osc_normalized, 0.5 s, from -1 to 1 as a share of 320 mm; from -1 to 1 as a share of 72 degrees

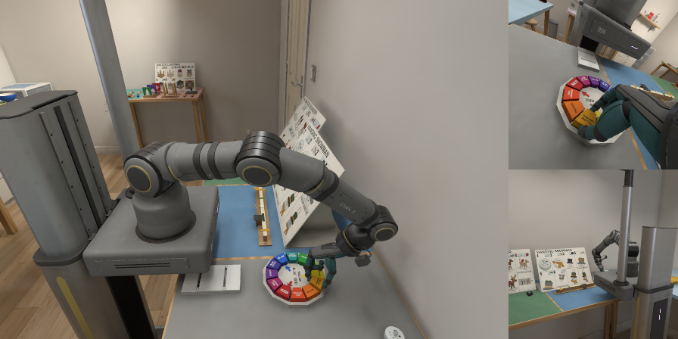R 439 -87 812, -16 -26 -95, -84 54 -1, 16, tips 13 18 104, 13 57 105, 5 38 53. Base. Camera 281 -559 1386, 1 88 -47, 100 -3 -2

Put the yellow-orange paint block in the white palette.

[-0.001, 0.001, -0.014, 0.000, 0.000, 0.000, 0.98, 0.000, -0.012, 0.003, -0.003, 0.010, 0.005, 0.000, 0.000, 0.000, 0.000, 0.000, 0.000]
